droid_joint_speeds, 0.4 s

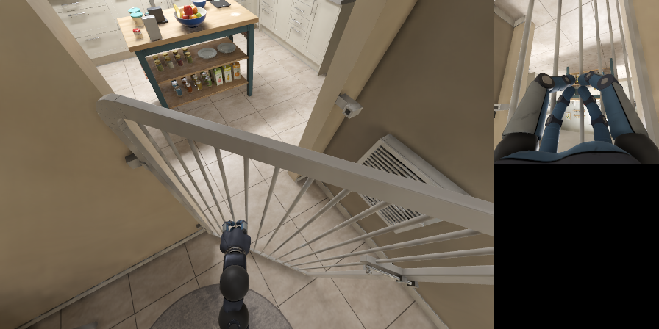R joints -9 -7 119 9 -70 -50, 420 43 306, 67 5 -74, 47 75 47, 12, tips 0 -14 146, 14 0 147, 0 14 146, -14 0 147. Torso joints 470. Base. Head 0 58. Camera 269 0 994, 53 0 -85, 0 -100 0

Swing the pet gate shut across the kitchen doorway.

[0.18, 0.25, -0.28, -0.20, 0.05, 0.12, 0.92, 0.000, 0.000, 0.000, 0.000, 0.000, 0.000, 0.000, 0.000, 0.000, 0.000, 0.000, 0.000, 0.000, 0.000, 0.000, 0.000, 0.00, 0.00]
